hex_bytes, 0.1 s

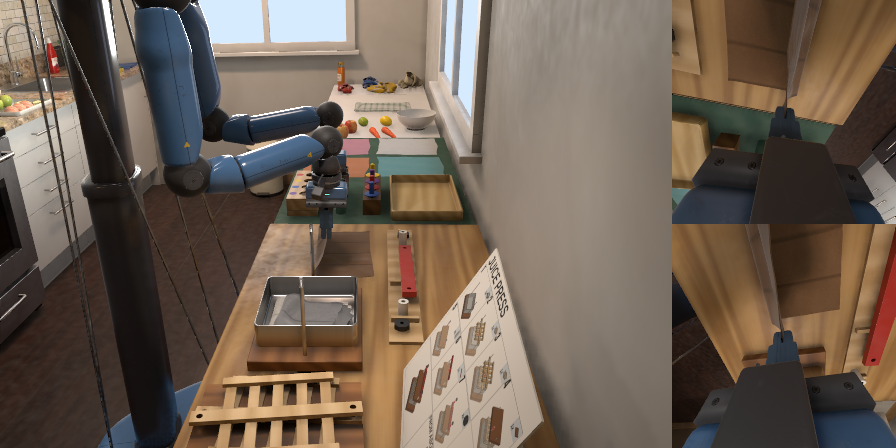R -38 590 1321, -3 100 0, 100 3 -1, 2. L -35 589 1583, -4 100 0, -100 -4 2, 2. Base. Camera 709, -1 40 92, 100 3 0

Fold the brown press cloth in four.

80187482E8387FF803FFF80078B8347D17F77FFFF6800800800
